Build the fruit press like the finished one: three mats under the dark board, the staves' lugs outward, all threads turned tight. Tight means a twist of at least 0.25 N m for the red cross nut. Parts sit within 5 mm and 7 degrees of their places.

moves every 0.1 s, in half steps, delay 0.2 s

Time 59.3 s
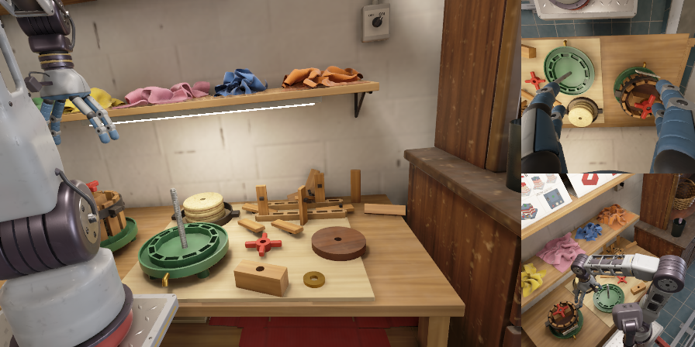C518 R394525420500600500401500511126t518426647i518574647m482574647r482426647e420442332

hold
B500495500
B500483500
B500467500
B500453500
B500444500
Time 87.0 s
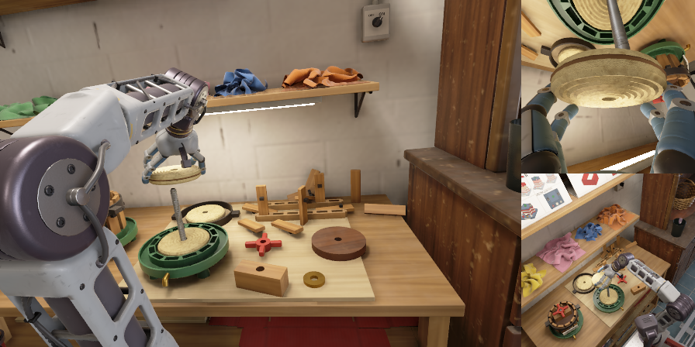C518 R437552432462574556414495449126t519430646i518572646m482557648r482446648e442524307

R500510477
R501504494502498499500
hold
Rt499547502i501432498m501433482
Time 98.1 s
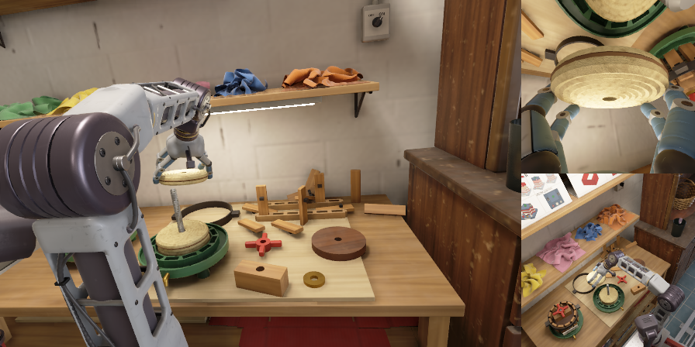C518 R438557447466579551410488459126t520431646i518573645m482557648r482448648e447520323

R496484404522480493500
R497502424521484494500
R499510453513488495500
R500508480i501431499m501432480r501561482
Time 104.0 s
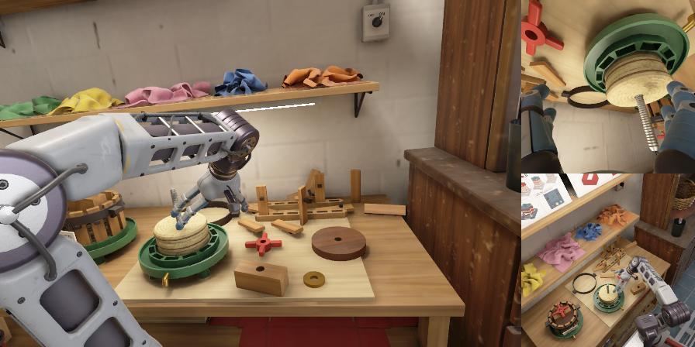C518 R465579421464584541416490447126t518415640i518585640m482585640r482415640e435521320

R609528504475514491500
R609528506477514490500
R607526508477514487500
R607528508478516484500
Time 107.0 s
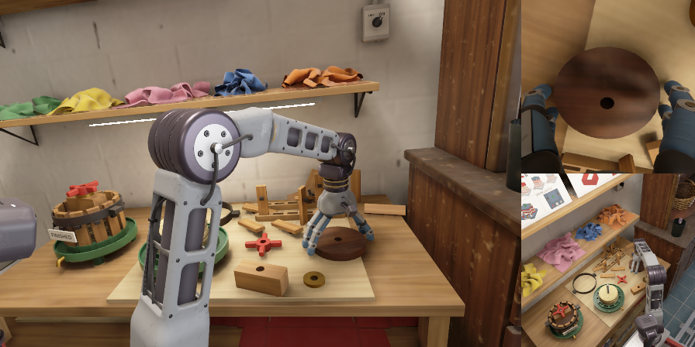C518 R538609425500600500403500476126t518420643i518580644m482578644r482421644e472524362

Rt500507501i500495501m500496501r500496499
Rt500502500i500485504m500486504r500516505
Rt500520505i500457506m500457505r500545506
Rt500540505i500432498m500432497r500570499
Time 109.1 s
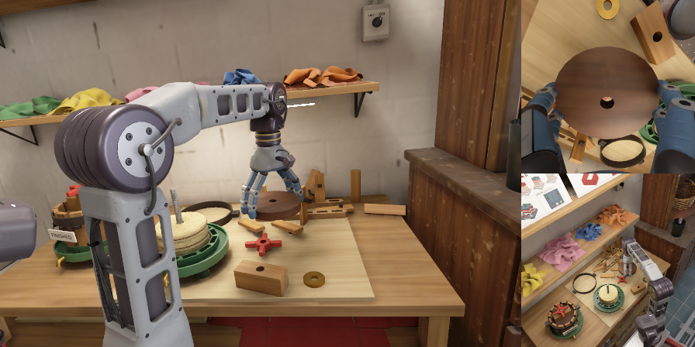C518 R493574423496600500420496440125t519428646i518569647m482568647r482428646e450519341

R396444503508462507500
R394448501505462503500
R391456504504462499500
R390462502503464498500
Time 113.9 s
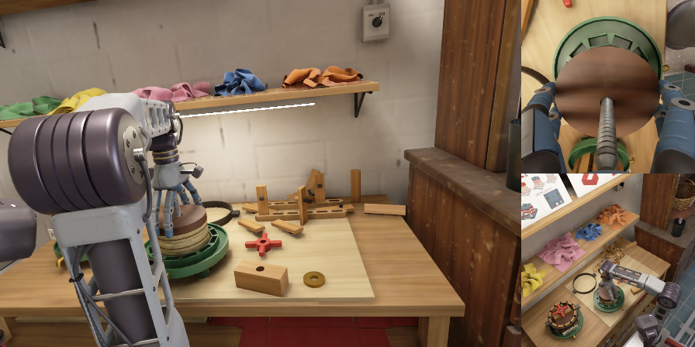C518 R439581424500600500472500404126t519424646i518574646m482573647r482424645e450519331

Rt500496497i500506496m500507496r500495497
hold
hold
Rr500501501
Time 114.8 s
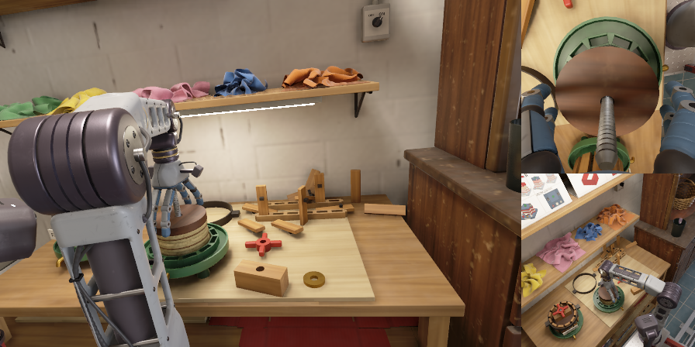C518 R439578424500600500472500404126t519417641i518583641m482583641r482417641e450519331

R500466500
hold
hold
hold
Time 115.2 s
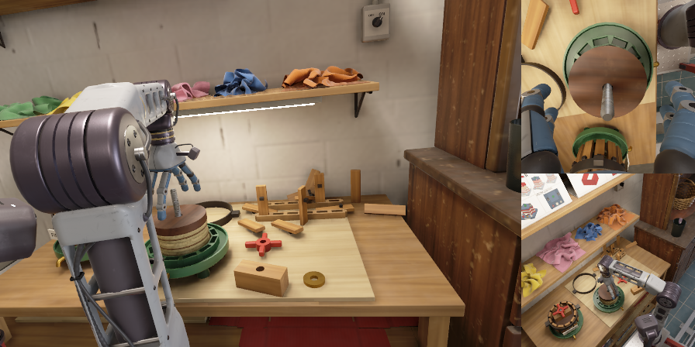C518 R439569424500600500472500404126t519417641i518583641m482583641r482417641e450519331

R522502508500502500500t500503502i500499501m500496502r500502501
R544502517502506499500t500506504i500495503m500492504r500505503
R557500521503512498500t500509505i500492505m500489505r500509505
R559498520505518496500t500510504i500490505m500489504r500510505
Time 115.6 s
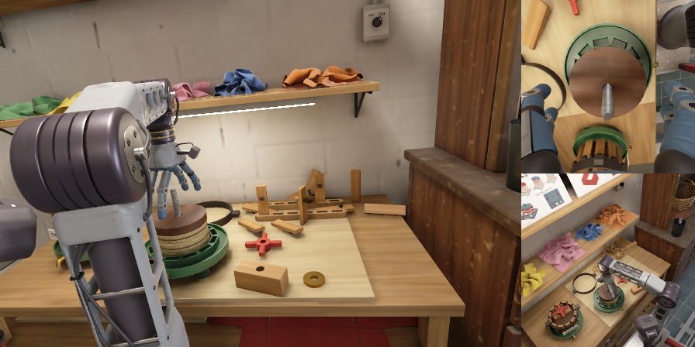C518 R441570425500600500471500404126t519418642i518583641m482582642r482418641e449519332

R560498519506526495500t500508502i500490503m500491502r500509503
R561498516509530495500t500506501i500490502m500491501r500509502
R562496515511534494500i500491500m500491500r500510500
R562496515513538495500t500503500i500490500m500490500r500510500
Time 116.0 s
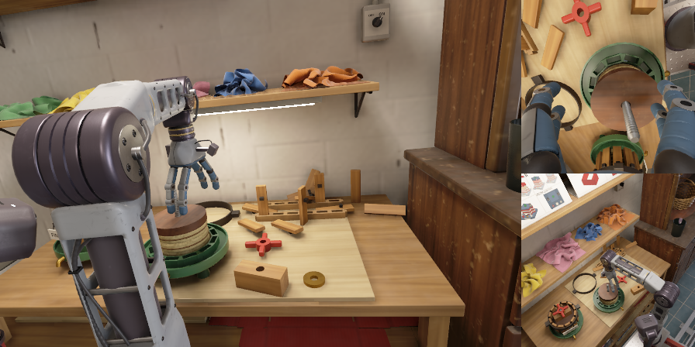C518 R453569429502600504457504410126t519430646i518571646m482569646r482429646e449519334

R562496518513540495500t500505500i500490500m500490500r500511500
R560496519515542496500t500508500i500489500m500489500r500511500
R560496519516542498500t500510500i500489500m500489500r500511500
R560498519519542498500t500510500i500489500m500488500r500511500
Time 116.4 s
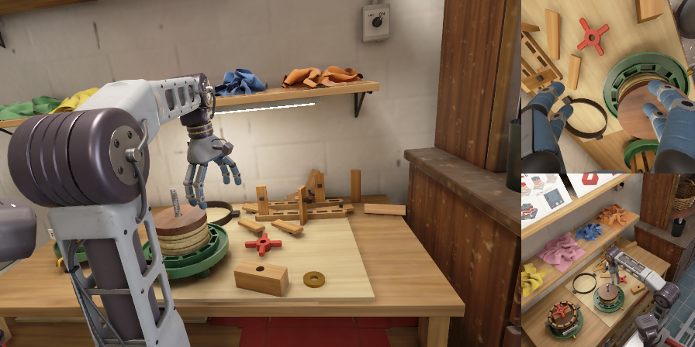C518 R466568432507599511435513425108t519435647i518559646m482557647r482442647e448519334

R559500520520542500500t500509500i500489500m500488500r500511500
R558500523520542502500t500508500i500488500m500488500r500512500
R557502524520542502500t500508500i500488500m500488500r500512500
R558504526520542502500t500509500i500488500m500488500r500512500
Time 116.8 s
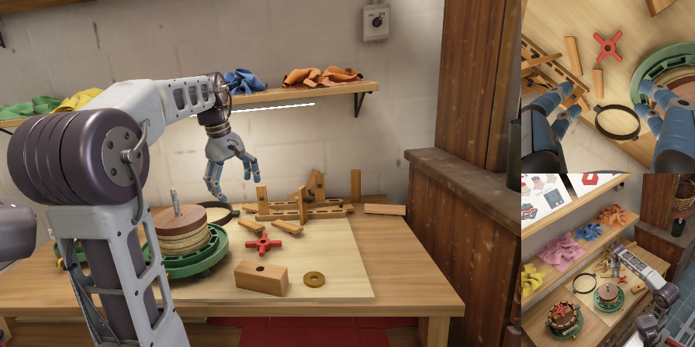C518 R478568437512597521416522450083t519447647i518546646m482543647r482455647e447519334

R558504526521542504500t500510500i500488500m500488500r500512500
R557506527522540506500t500509500i500488500m500488500r500512500
R555506528522540506500t500509500i500488500m500494500r500512500
R555508528521540507500t500510500i500495500m500495500r500505500
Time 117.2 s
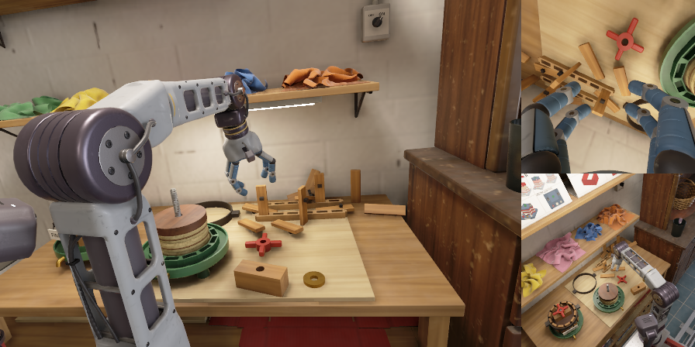C518 R490569442517594530405524480058t519458647i518532646m482529647r482469647e448519336

R556508530521540507500t500511500i500495500m500496500r500505500
R556510530521540507500t500511500i500497500
R555510528520540510500t500502500i500498500
R553512529520540510500t500510497i500483495m500484495r500517495
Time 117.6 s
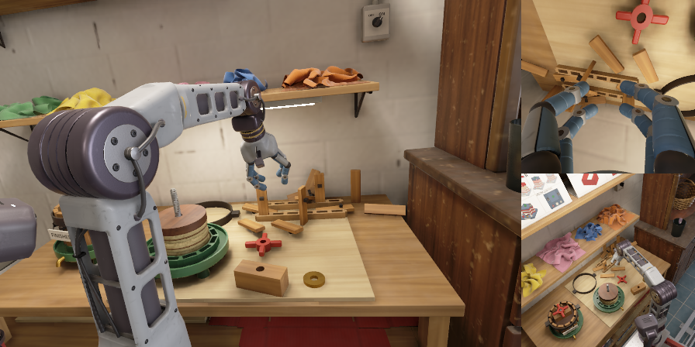C518 R502570449522590538402519511037t519471647i518523646m482523647r482477647e449519340

R553514532520538510500t500502500i500499500m500499500r500501500
R552516531520538510500t500503500i500500501m500501500r500499500
R549518527520536510500t500501501i500507502m500508502r500492502
R541518524516530508500m500504501
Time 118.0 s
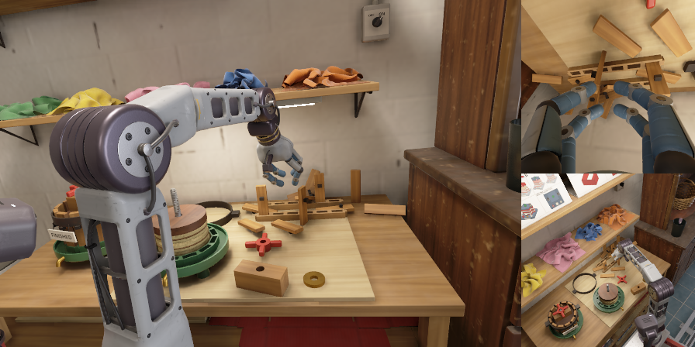C518 R513573455527586544408509539022t519478646i518515645m482515645r482485645e453519346

R524514514509518505500t500501500
R509506505
hold
hold
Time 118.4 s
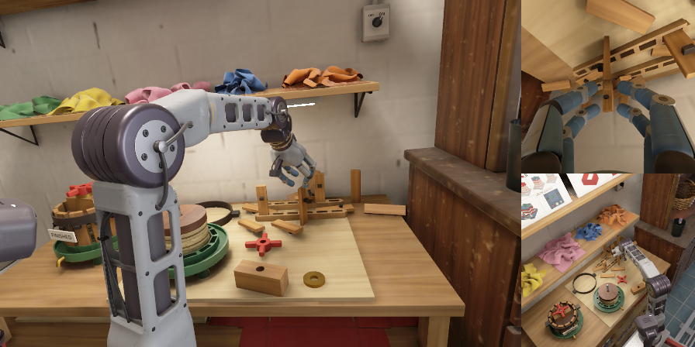C518 R520576459530583546417500555026t519479646i518521646m482521646r482479647e454519349

R503510508
R508522514
R511530517
R510524513
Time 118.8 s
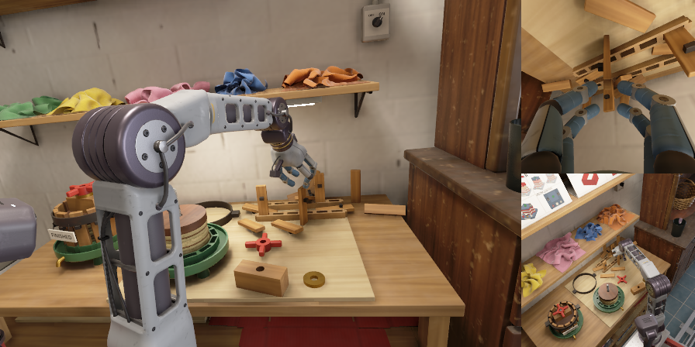C518 R520577460531583547417500555026t519479646i518521646m482521646r482479647e455519350

R505514506
R501506502
hold
hold
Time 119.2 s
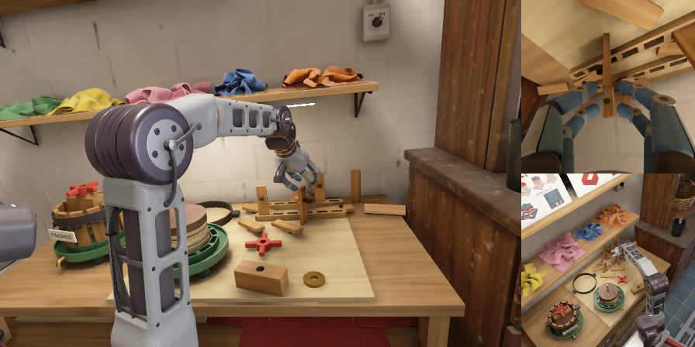C518 R522581462531583547417500555026t519479646i518521646m482521646r482479647e456520352

Rt500503500i500497500m500497500r500503500
Rt500504500i500495500m500495500r500505500
Rt500504500r500505500
Rt500504500i500495500m500495500r500505500
Rt500504500i500495500m500495500r500505500
Rt500504500i500495500m500495500r500505500
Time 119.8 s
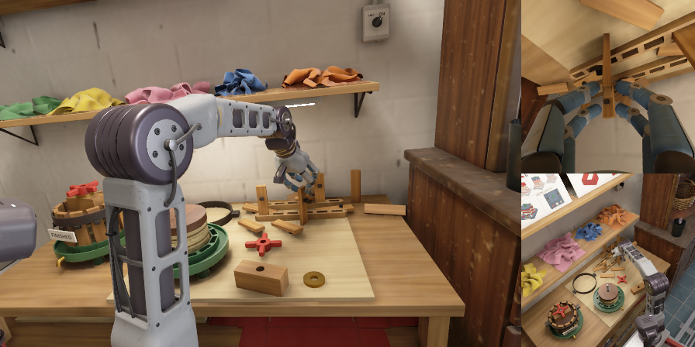C518 R522581462531583547416500555018t519483646i518517646m482516647r482484647e456520352

Rt500504500i500495500m500495500r500505500
Rt500504500i500495500m500495500r500505500
Rt500499500i500500499m500495500r500505500
Rm500495500r500505500
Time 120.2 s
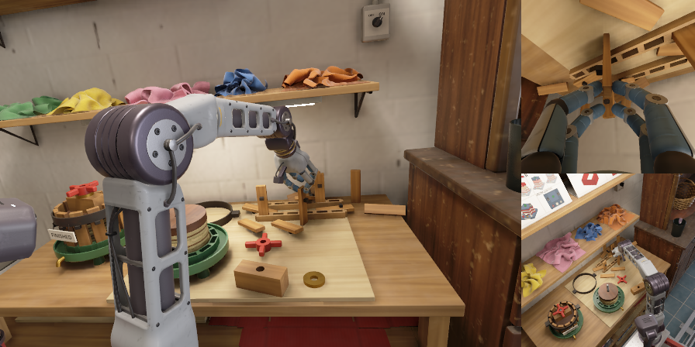C518 R522581462531583547416500555010t519487647i518512647m482511647r482489647e456520352

Rt500502499i500497499m500499499r500501499
Rt500509497i500488496m500492496r500508496
Rt500515494i500480492m500484491r500516491
Rt500517492i500476488m500479488r500521488
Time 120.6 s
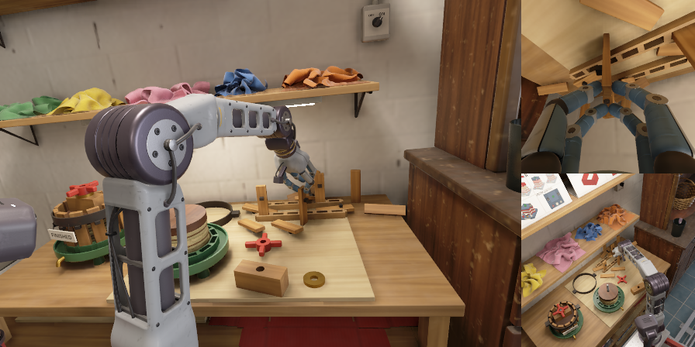C518 R522581462531583547416500555010t519486647i518512646m482507646r482493647e456520352

Rm500480489
hold
R500490500
R500472500
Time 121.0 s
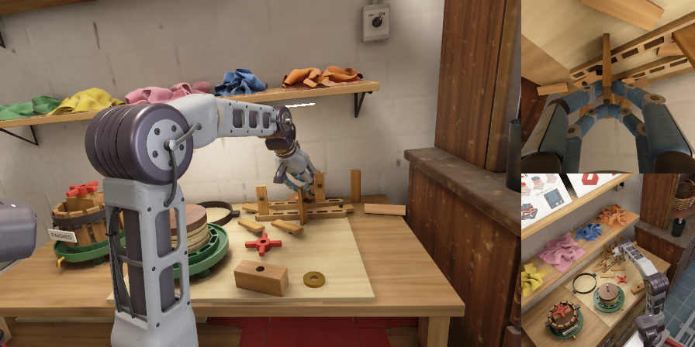C518 R522581462531583547416500555006t519488646i518510646m482505645r482495645e456520352

R493460498500496500500
R482458496496488501500
R458464492490474503500
R433468486484458505500
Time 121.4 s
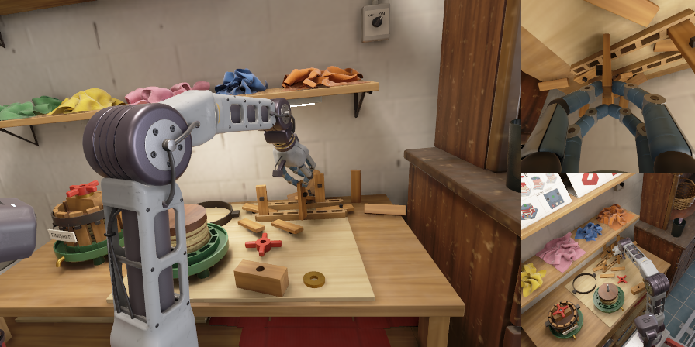C518 R520575462529584547415500552006t519488646i518510646m482505645r482495645e456519351

R411470480485444507500
R403474479487436505500
R397478482491432505500
R394484481494428505500
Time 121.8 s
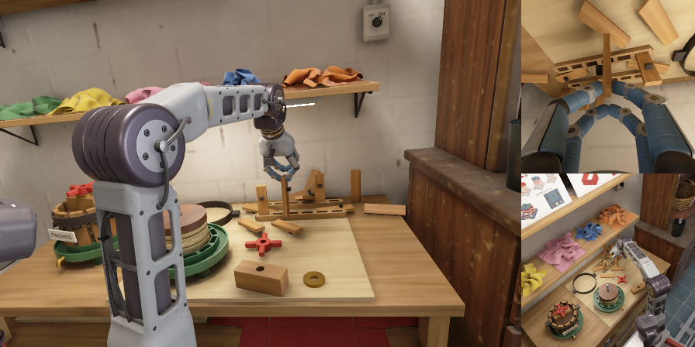C518 R504569458510589545402501519006t519488646i518510646m482505645r482495645e454519348

R393486480498428504500
R393488480502428503500
R393488480506430505500
R396492480511430507500
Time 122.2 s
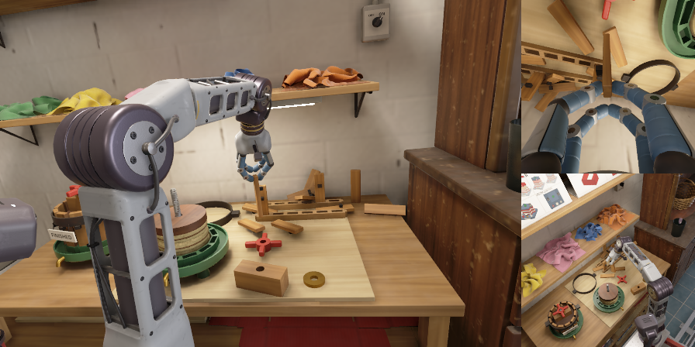C518 R481566454486590542405500470006t519488646i518510646m482505645r482495645e451519343

R399494478512432509500
R402494475513436510500
R415498472510448510500
R437502468508468507500
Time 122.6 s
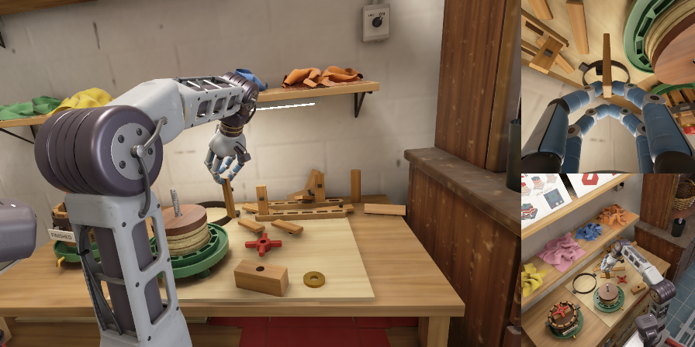C518 R460564449463585537429500430006t519488646i518510646m482505645r482495645e449519340

R462506471
R483504485501496502500
hold
hold
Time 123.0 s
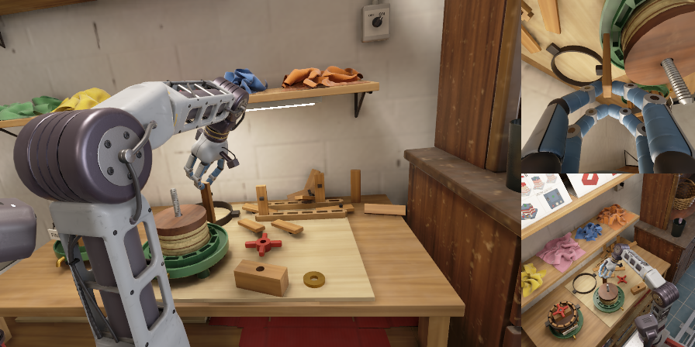C518 R451564444456583534440500420006t519488646i518510646m482505645r482495645e447519335

R502500499
hold
R499500498
R492504493500498500500
R485506487498496501500
R486508485498496501500
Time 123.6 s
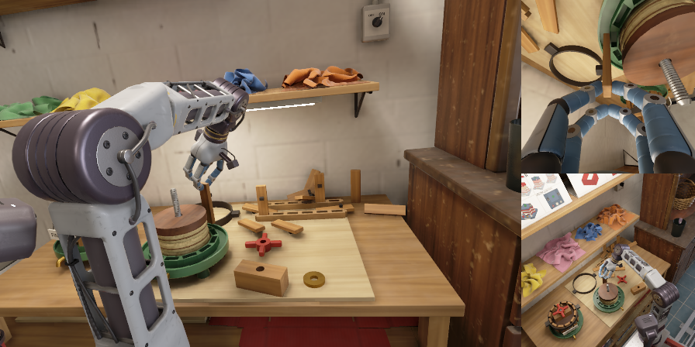C518 R450565444455583534440500420006t519488646i518510646m482505645r482495645e447519335

R490506490
R495504494
R498504497
R500508500
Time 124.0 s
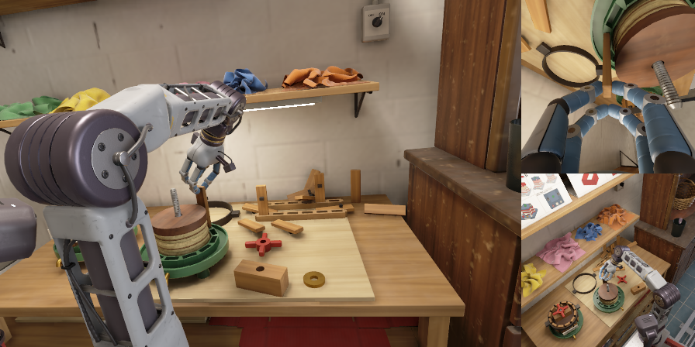C518 R448566442454583532442499419006t519488646i518510646m482505645r482495645e447519333

R500508500t500515494i500476488
R500506500
hold
hold
